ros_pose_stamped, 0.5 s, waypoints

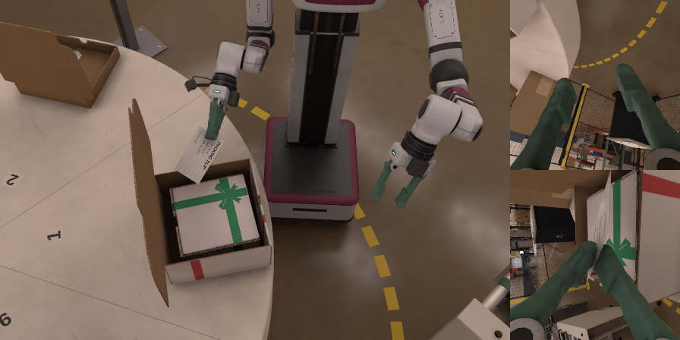R 434 -311 223, 87 -18 -45, -43 14 -89, 0. L 627 104 290, 44 -31 -84, 0 94 -34, 44. Camera 1183 -148 1272, -53 -4 -85, -6 100 -1
right_pose: {position: {x: 0.4340, y: -0.3114, z: 0.2225}, orientation: {x: -0.522, y: 0.674, z: -0.395, w: 0.342}}
right_gripper: {position: 0.0000}
left_pose: {position: {x: 0.6269, y: 0.1039, z: 0.2903}, orientation: {x: -0.038, y: 0.960, z: -0.170, w: 0.221}}
left_gripper: {position: 0.0441}

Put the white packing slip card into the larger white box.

right_pose: {position: {x: 0.5508, y: -0.2883, z: 0.2126}, orientation: {x: -0.606, y: 0.607, z: -0.364, w: 0.363}}
left_pose: {position: {x: 0.6271, y: 0.1039, z: 0.2901}, orientation: {x: -0.038, y: 0.960, z: -0.170, w: 0.220}}
